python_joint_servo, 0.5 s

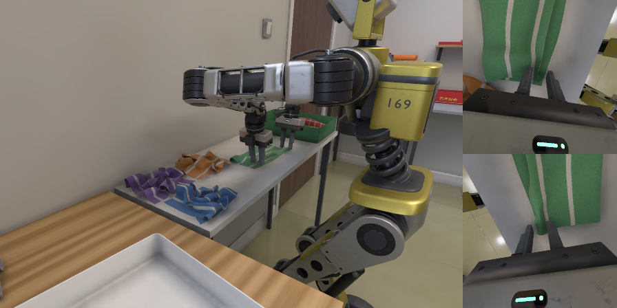R joints 79 67 -103 121 -101 65 -33, 349 -235 24, 0 17 -99, 100 -4 0, 28. L joints 85 16 -108 104 -99 63 -3, 358 -23 24, -1 -17 -99, -100 4 0, 28. Torso joints 338. Base. Camera -150 805 413, 57 -75 -35, -79 -61 1
right.servo_j([1.377, 1.163, -1.793, 2.104, -1.754, 1.129, -0.579])
right.gripper.move(0.028)
left.servo_j([1.478, 0.281, -1.881, 1.811, -1.734, 1.096, -0.044])
left.gripper.move(0.028)
torso.move(0.338)
base.move(0.000, 0.000, 0.000)

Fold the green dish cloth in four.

right.servo_j([1.373, 1.216, -1.794, 2.182, -1.779, 1.138, -0.550])
right.gripper.move(0.030)
left.servo_j([1.488, 0.297, -1.884, 1.891, -1.762, 1.106, 0.027])
left.gripper.move(0.031)
